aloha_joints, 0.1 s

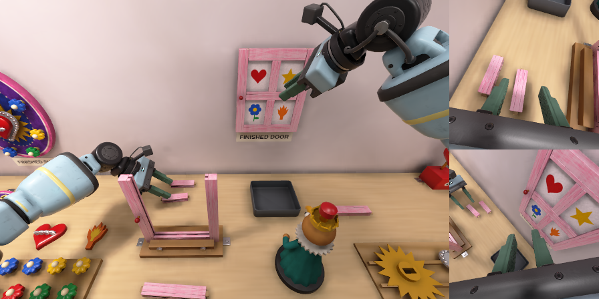R joints 104 32 -45 92 -112 87 -17, 633 -152 1185, 58 40 -71, 79 -49 36, 25. L joints 86 35 -67 60 108 -65 105, 633 186 852, 10 -68 -73, -99 -10 -5, 50. Torso joints 433. Base. Camera 186 -1 1357, 79 -1 -61, -1 -100 0
[1.508, 0.603, -1.178, 1.049, 1.890, -1.133, 1.836, 0.45, 1.819, 0.562, -0.789, 1.614, -1.947, 1.513, -0.292, 0.23, 0.433, 0.000, 0.000, 0.000]

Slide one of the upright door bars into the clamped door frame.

[1.530, 0.565, -1.210, 1.009, 1.856, -1.145, 1.909, 0.45, 1.820, 0.562, -0.789, 1.614, -1.947, 1.513, -0.291, 0.23, 0.433, 0.000, 0.000, 0.000]
